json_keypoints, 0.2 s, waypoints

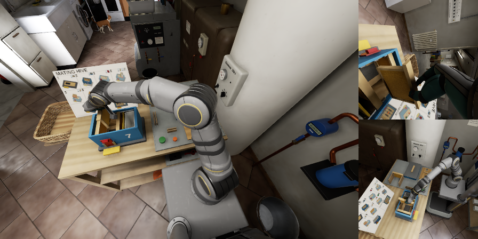R 465 413 252, 58 0 -82, 0 100 0, 6, tips 13 25 104, 13 51 106, 5 37 54. Base. Camera 10 142 694, 56 -14 -82, -24 -97 0
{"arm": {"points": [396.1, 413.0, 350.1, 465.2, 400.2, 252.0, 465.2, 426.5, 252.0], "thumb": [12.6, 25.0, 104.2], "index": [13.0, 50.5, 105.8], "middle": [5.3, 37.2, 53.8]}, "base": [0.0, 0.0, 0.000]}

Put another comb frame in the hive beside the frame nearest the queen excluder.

{"arm": {"points": [397.1, 409.4, 338.2, 465.0, 401.5, 239.0, 465.0, 421.5, 239.5], "thumb": [13.6, 37.4, 100.5], "index": [14.7, 39.1, 102.1], "middle": [5.3, 37.2, 53.6]}}
